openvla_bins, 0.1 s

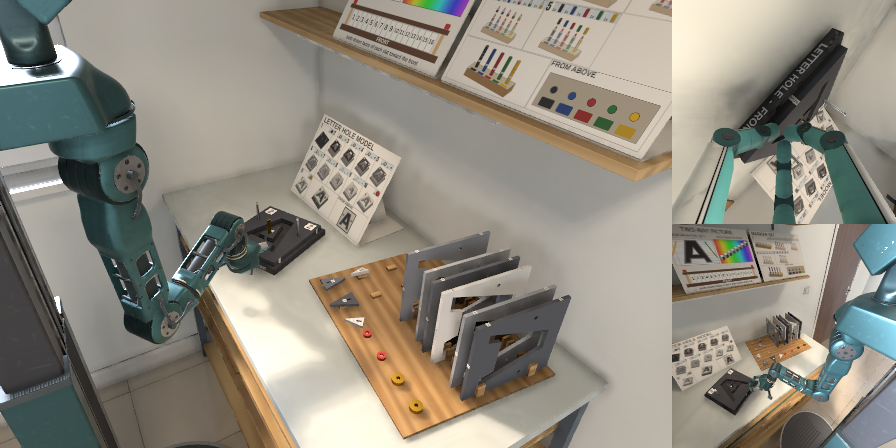R -230 80 1358, 13 1 99, 7 -100 0, 9, tips 0 -15 151, 8 5 150, -13 8 151. Base. Camera 1713, 1 -83 -55

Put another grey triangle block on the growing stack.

128 128 128 119 127 129 25 128 128 128 130 129 128 128 128 128 128 128 128
